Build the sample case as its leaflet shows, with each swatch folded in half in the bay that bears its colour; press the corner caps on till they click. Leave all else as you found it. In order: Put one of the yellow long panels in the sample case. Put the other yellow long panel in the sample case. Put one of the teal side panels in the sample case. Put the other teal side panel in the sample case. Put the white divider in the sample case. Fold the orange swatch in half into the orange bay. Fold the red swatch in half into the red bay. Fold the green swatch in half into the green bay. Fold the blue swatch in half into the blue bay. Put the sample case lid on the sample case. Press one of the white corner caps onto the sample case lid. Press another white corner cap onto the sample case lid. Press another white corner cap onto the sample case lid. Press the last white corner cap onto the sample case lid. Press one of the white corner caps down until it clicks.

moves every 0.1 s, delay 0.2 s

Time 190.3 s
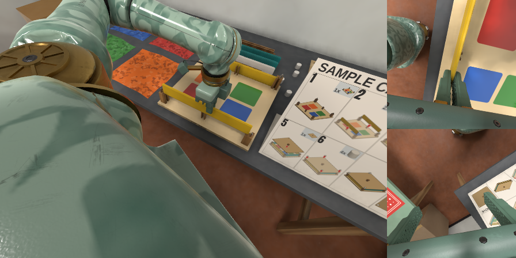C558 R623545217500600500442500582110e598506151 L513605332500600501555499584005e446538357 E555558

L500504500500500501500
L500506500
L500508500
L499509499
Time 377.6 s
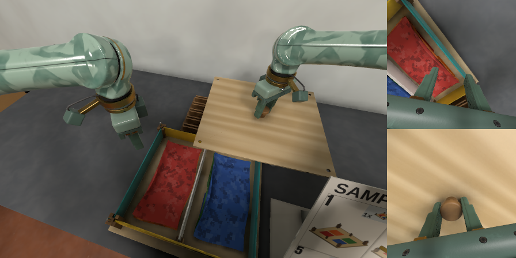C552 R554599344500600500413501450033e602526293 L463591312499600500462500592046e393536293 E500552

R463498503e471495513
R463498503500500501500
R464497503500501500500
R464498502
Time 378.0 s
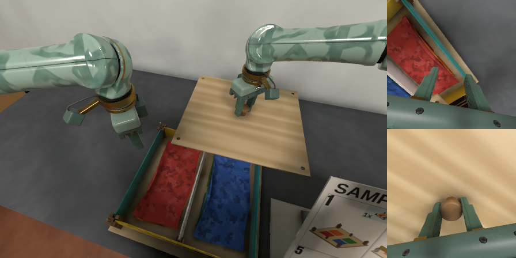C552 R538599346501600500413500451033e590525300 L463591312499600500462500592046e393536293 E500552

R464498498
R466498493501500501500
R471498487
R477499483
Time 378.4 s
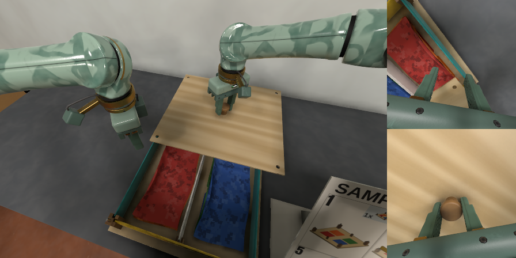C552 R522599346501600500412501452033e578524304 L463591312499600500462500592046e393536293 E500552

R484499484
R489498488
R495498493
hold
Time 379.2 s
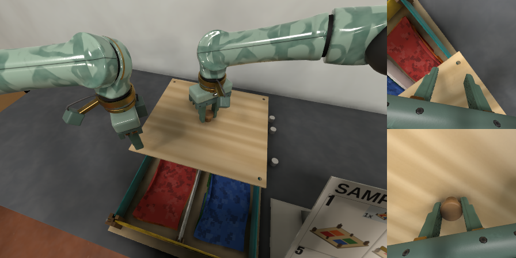C552 R511599339500600500412500452033e571523305 L463591312499600500462500592046e393536293 E500552

B480505500
B466508499
B454510499
R499496497 B445512499
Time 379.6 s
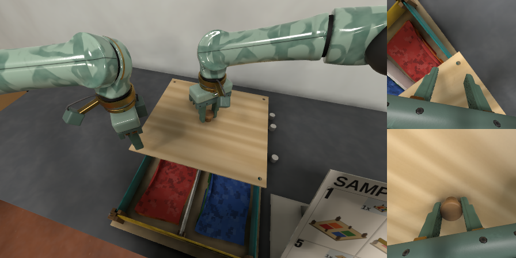C552 R511600339500600500412500452033e572523305 L463591311499600499462500592046e393535293 E500552

B442513500
B443513500
B448512499
B456510499
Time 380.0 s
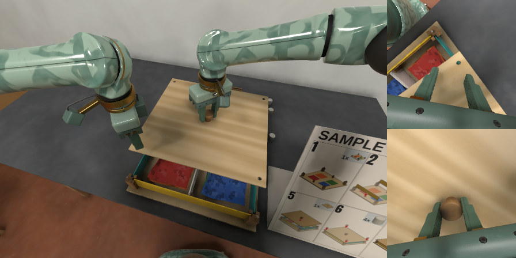C552 R511599339500600501412500452033e572523308 L463591312499600500462500592046e394536296 E500552

B468508500
B483504500
hold
hold
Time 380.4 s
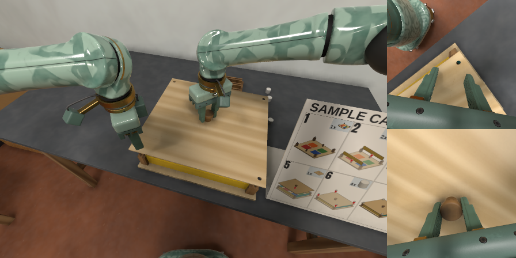C552 R511599339500600501412500452033e572523307 L463591312499600500462500592046e393536295 E500552

hold
hold
hold
hold
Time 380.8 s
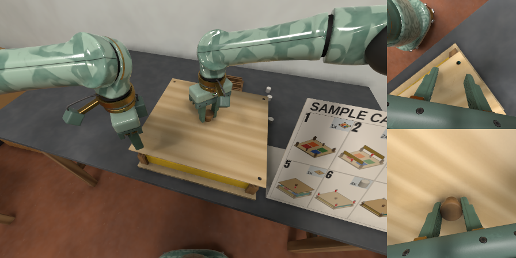C552 R511599339500600500412500452033e571523305 L463591312499600500462500592046e393536292 E500552

hold
R500500499
R501502498
R501505498
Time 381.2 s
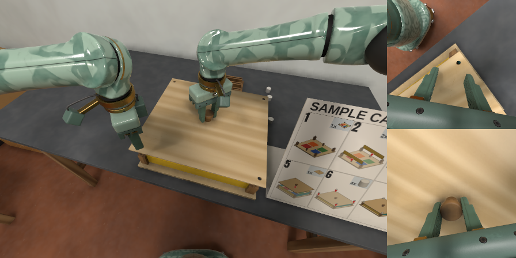C552 R511599339500600500412500452033e571523305 L463591312499600500462500592046e393536293 E500552

R502507499500500499500
R501507499
R500506499
R500504499
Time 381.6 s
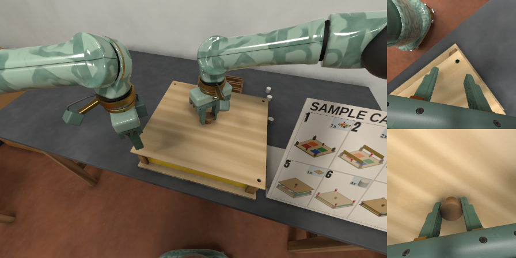C552 R511603339501600500412501452033e571525305 L463591312499600500462500592046e393536293 E500552

R501503499
hold
hold
hold
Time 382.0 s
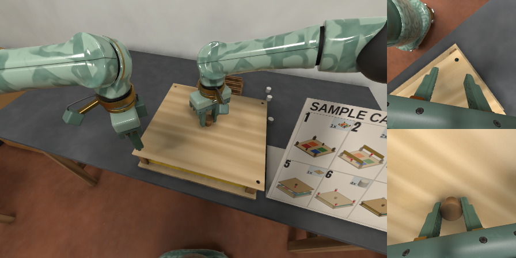C552 R511605339501600500412501452033e571526305 L463591312499600500462500592046e393536293 E500552

R499499499499500500500
R499500499
R499501499
R500502499
R500503499
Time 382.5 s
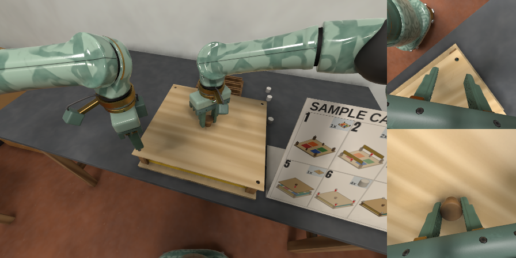C552 R511605339501600499412500452033e571527305 L463591312499600500462500592046e393536293 E500552

R500504499
R500504499
R500503499
R500502499
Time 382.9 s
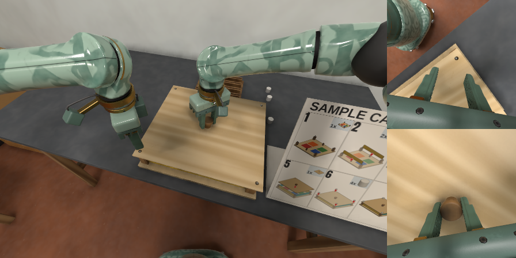C552 R511608339501600499412500452033e571528306 L463591312499600500462500592046e393536293 E500552

R500502499
R500501500
R500501500
hold
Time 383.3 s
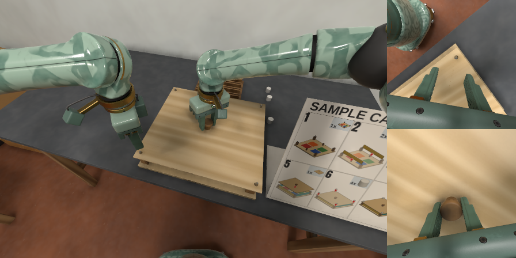C552 R511609339501600500412501452033e570529306 L463591312499600500462500592046e393536293 E500552

hold
R500502499
R500503499
R500504499
R500505499
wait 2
R500506499
R500507499
R500508499
R500509499
hold
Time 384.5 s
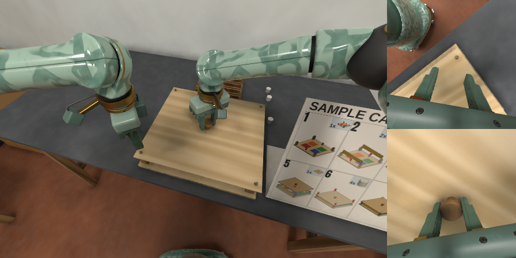C552 R511609339501600500412501452033e570530306 L463591312499600500462500592046e393536293 E500552

hold
R500510499
R500511499
R500512499
R500513499
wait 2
R500509499
R500506499
R500502499
R500500499499500500519
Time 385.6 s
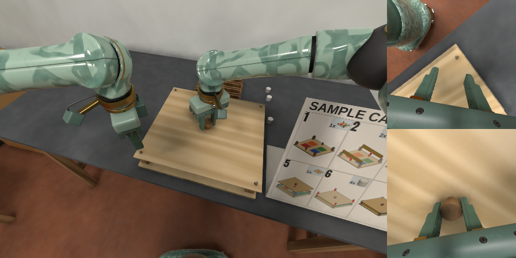C552 R511609339501600500412501452033e570530306 L463591312499600500462500592046e393536293 E500552

R500499499
hold
hold
hold
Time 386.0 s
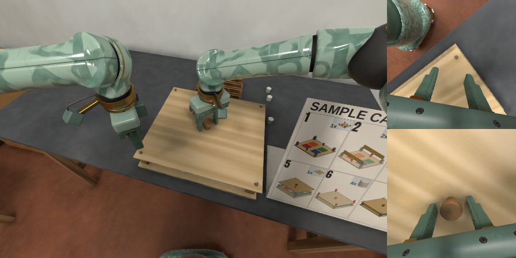C552 R511609339501600499412501452052e570529306 L463591312499600500462500592046e393536293 E500552

R500500500
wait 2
R500491499
R500480499
R501468500
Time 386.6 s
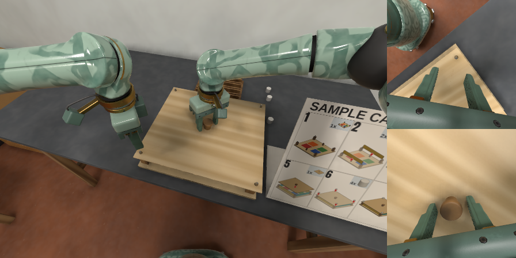C552 R511609339501600499412500452052e570530306 L463591312499600500462500592046e393536293 E500552

R502461499
R504456498
R507454497500499500500
R510453496
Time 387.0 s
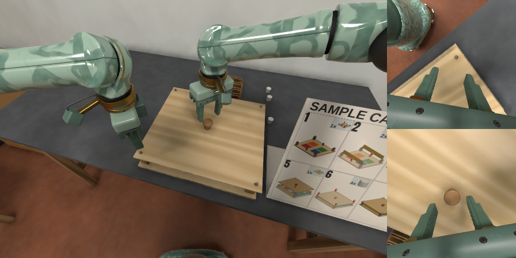C552 R512595338501600500412500452052e572522305 L463591312499600500462500592046e393536293 E500552

R512454496
R513455495
R514455494e511473486
R519459491500501500500e515474484
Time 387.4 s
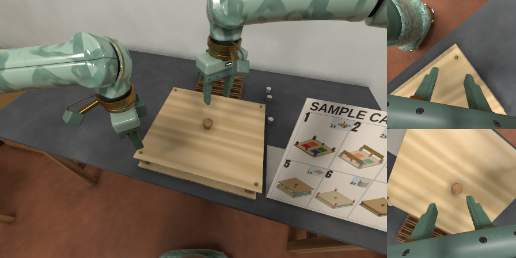C552 R516575337501600500413501451052e577511301 L463591312499600500462500592046e393536293 E500552

R527466487500503500500
R535477483499505500500
R540487481499506500500
R542494479500506500500
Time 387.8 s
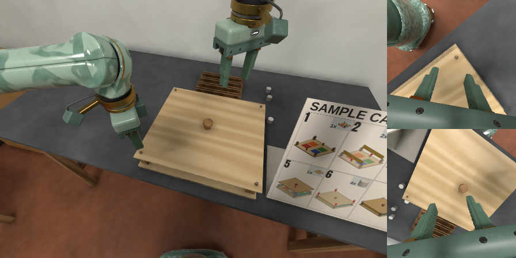C552 R526559333501600500411501454052e584500294 L463591312499600500462500592046e393536293 E500552

R543497478500506499500
R544498478499506499500
R544498479499506499500
R543498479499507500500
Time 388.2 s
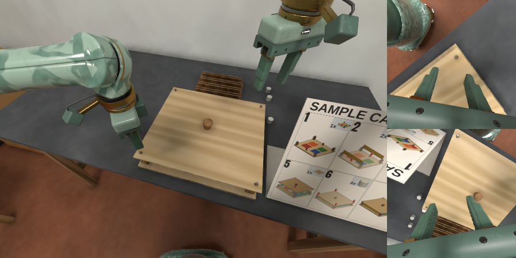C552 R543556324500600500407501462052e601498283 L463591312499600500462500592046e393536293 E500552

R542498478499507500500
R539498480500506499500
R535498482500505499500
R526499486499504499500
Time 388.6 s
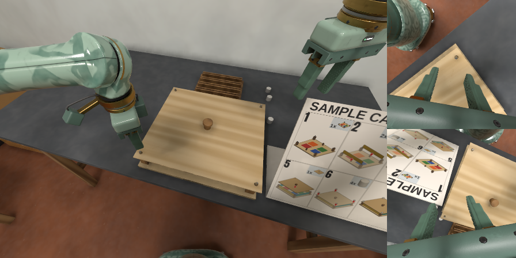C552 R561555315500600500404500471052e616501270 L463591312499600500462500592046e393536293 E500552

R519499490499503499500
R510500495
hold
hold
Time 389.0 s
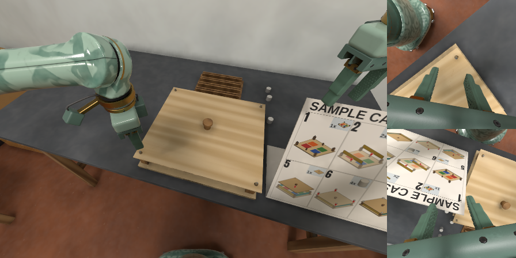C552 R571554310500600500403500476052e624505261 L463591312499600500462500592046e393536293 E500552

hold
hold
B502500497
B504499491
B508498484
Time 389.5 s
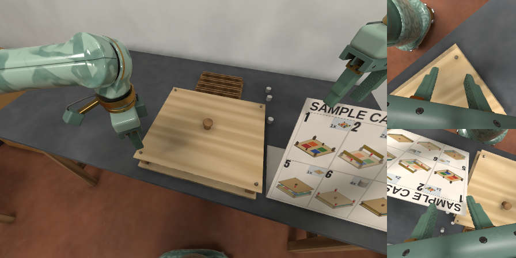C552 R572555309501600499403501476052e624505260 L463591312499600500462500592046e393536293 E500552

B511497478
B514496473
B516496467
B519495461
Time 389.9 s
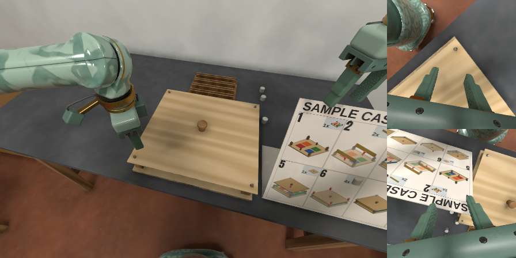C552 R572555309501600499403501476052e624505260 L463591312499600500462500592046e393536293 E500552

B521494457
B523494454
R501500500 B524494450
B525493448
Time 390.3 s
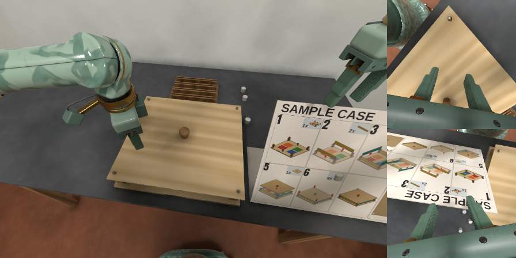C552 R572554309501600499403501476052e624505260 L463591312499600500462500592046e393536293 E500552

B526492446
B527492445
B527492445
B526493446
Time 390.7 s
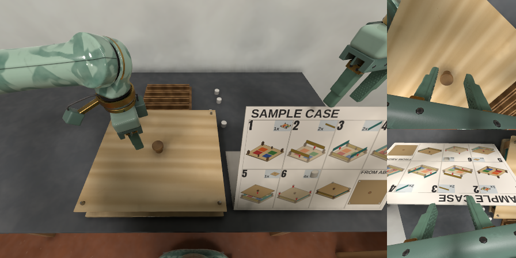C552 R572555310501600499403501476052e624505260 L463591312499600500462500592046e393536293 E500552

B526493447
B525493449
B523493453
B521494456
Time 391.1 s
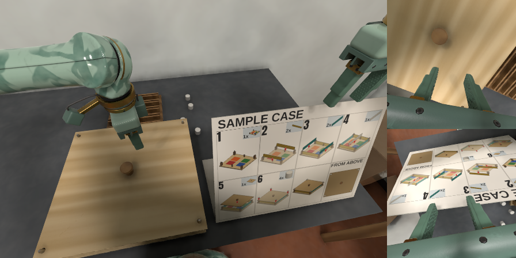C552 R572555310501600499403501476052e624505260 L463591312499600500462500592046e393536293 E500552

B519495460
B517496465
B514497472
B512497477
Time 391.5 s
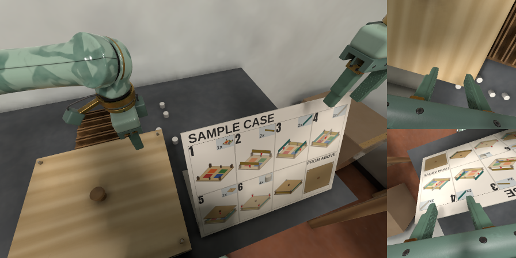C552 R572555310501600499403501476052e624505260 L463591312499600500462500592046e393536293 E500552

B509498483
R500499499 B505499489
hold
hold
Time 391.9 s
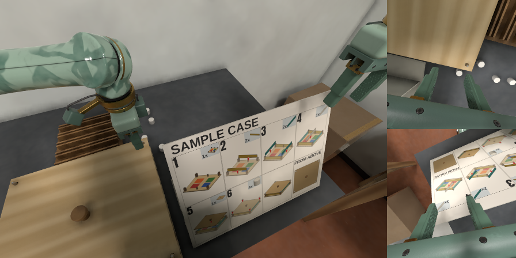C552 R572555309501600499403501476052e624505260 L463591312499600500462500592046e393536293 E500552

hold
hold
hold
L498502507500498500500
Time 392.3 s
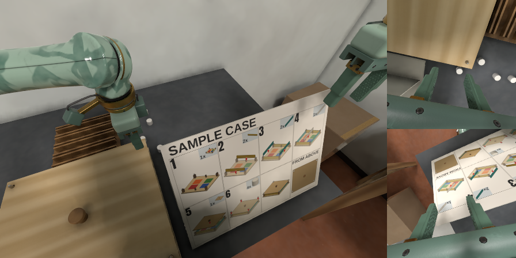C552 R572554310501600499403501476052e624505260 L463591312499600500462500592046e393536293 E500552

L496505516500495500500
L494508526500492500500
L492510533500490500500
L490511537500489500500
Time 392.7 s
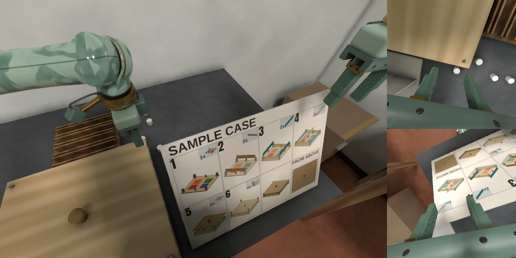C552 R572554310501600499403501476052e624505260 L462592315499600500459500591046e393536293 E500552

L490512539500488500497
L490513540501488500500
L490512541501488500500
L490512540501488500500
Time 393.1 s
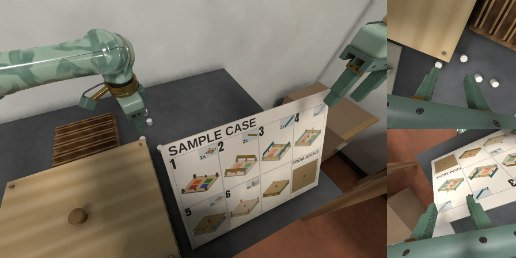C552 R572554310501600499403501476052e624505260 L458597331499600498445501583043e396539295 E500552

L490512540501488500500
L490512540501488500500
L490513541501488500500
L490513541501488500500
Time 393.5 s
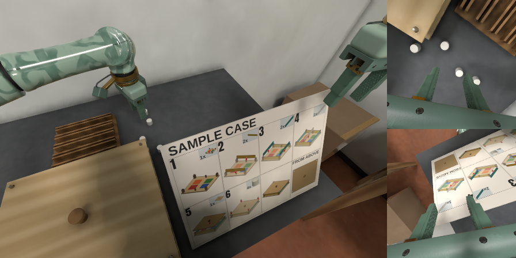C552 R572554310501600499403501476052e624505260 L454602348499600498431501572043e402543298 E500552

L491513539501488500500
L493517530501491500500
L495522520501494500500
L497522510
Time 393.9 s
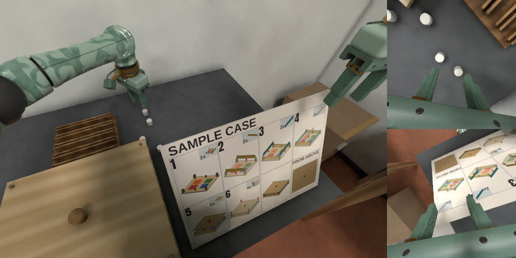C552 R572554310501600499403501476052e624505260 L450608365500600498419501559043e415546303 E500552

L500517504501499501500
L500509500
hold
hold
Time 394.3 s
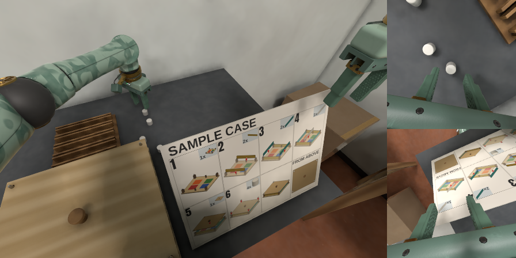C552 R572554310501600499403501476052e624505260 L449617371499600498416501555043e423551305 E500552

L500499500
hold
L500500500500500500497
L500502500
